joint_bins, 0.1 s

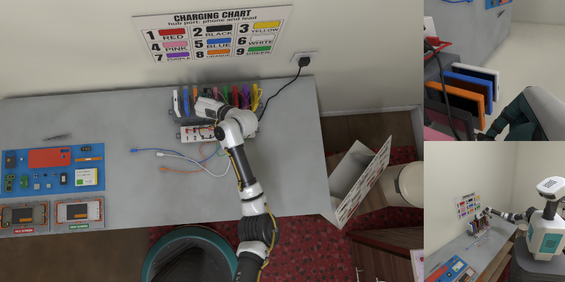R joints 28 45 72 72 -54 -105, 602 -532 1013, 70 -37 -61, 43 90 -6, 0, tips 18 39 124, 16 54 125, 7 45 63, -10 43 56, -22 42 51. Torso joints 430. Base. Camera 300 -368 2091, 14 -9 -99, -56 -83 -1

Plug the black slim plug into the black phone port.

128 128 128 128 128 128 0 127 122 131 126 134 132 128 128 128 128 128 128 128 128 128 128 128 128 128
